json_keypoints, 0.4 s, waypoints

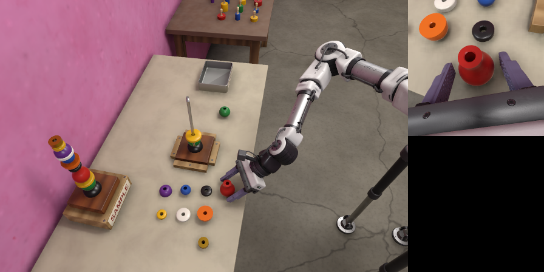R 738 115 763, 69 32 -65, 42 -91 0, 66. Base. Camera 665 562 1612, 18 -60 -78, -98 -20 -7
{"arm": {"points": [654.5, 75.8, 840.9, 719.4, 153.7, 763.5, 755.9, 75.5, 763.4]}, "base": [0.0, 0.0, 0.000]}

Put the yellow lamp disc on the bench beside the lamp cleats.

{"arm": {"points": [630.4, 59.6, 893.9, 694.8, 139.6, 816.6, 733.0, 55.6, 816.5]}, "base": [-0.2, -0.3, 0.000]}
